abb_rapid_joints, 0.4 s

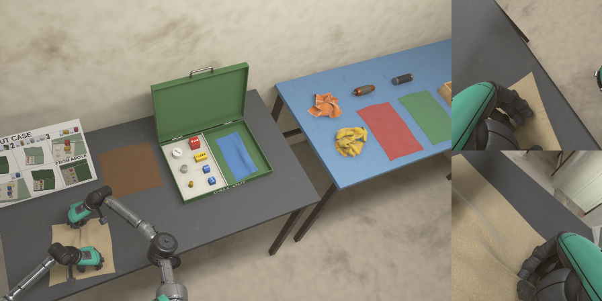R joints 74 24 -60 52 -83 70 116, 629 -104 13, 2 6 -100, 18 98 7, 0, tips 16 44 120, 20 58 124, 4 60 124, -12 55 122, -27 58 110. L joints 85 20 -86 91 91 -68 -32, 437 -64 24, 5 21 -98, 17 96 21, 37, tips 15 -25 124, 21 -78 127, 4 -75 127, -12 -69 121, -28 -71 110. Torso joints 237. Base. Camera -135 -112 1637, 40 -37 -83, -53 -84 12
T_ROB_R: MoveAbsJ [74.0,24.4,-60.3,51.8,-82.7,70.4,115.9], vmax, fine, tool0;
T_ROB_R: g_MoveTo 0.0;
T_ROB_R: Set_thumb [15.9,44.4,120.5];
T_ROB_R: Set_index [20.2,57.7,123.8];
T_ROB_R: Set_middle [4.2,59.7,124.1];
T_ROB_R: Set_ring [-12.3,55.2,121.9];
T_ROB_R: Set_little [-27.5,57.8,109.6];
T_ROB_L: MoveAbsJ [84.9,19.9,-86.2,90.9,90.6,-68.1,-32.2], vmax, fine, tool0;
T_ROB_L: g_MoveTo 36.6;
T_ROB_L: Set_thumb [15.0,-24.8,124.4];
T_ROB_L: Set_index [21.4,-78.3,127.1];
T_ROB_L: Set_middle [4.1,-74.5,127.3];
T_ROB_L: Set_ring [-12.3,-69.3,121.4];
T_ROB_L: Set_little [-28.0,-70.6,109.6];
Set_torso [237.4];
Set_base [0.0,0.0,0.0];

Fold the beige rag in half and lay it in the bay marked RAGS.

T_ROB_R: MoveAbsJ [73.8,24.3,-60.5,51.1,-82.9,70.6,115.5], vmax, fine, tool0;
T_ROB_R: Set_thumb [16.3,49.0,118.7];
T_ROB_R: Set_index [20.9,53.1,122.6];
T_ROB_R: Set_middle [3.7,56.4,123.3];
T_ROB_R: Set_ring [-12.3,56.0,121.9];
T_ROB_R: Set_little [-27.3,58.3,109.7];
T_ROB_L: MoveAbsJ [81.8,23.5,-82.3,89.5,96.9,-68.1,-44.1], vmax, fine, tool0;
T_ROB_L: g_MoveTo 45.4;
T_ROB_L: Set_thumb [14.9,-16.9,124.4];
T_ROB_L: Set_index [21.0,-77.8,125.7];
T_ROB_L: Set_middle [4.1,-75.9,125.5];
T_ROB_L: Set_ring [-12.6,-77.2,121.4];
T_ROB_L: Set_little [-27.3,-79.2,109.6];
Set_base [0.1,0.1,0.0];
